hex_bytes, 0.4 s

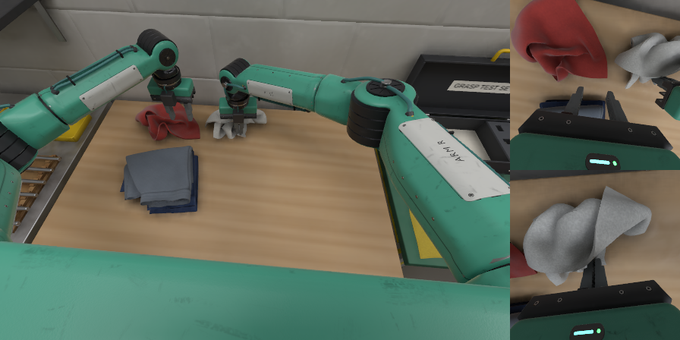R -52 610 553, -2 100 0, 100 2 5, 3. L -224 527 535, 0 100 0, 100 0 -8, 44. Base. Head 5 57. Camera 1438, 0 84 54, 100 0 0

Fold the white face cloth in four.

77089963B8E9819888FFF7BC8867FD7FF81881B995800800800800800
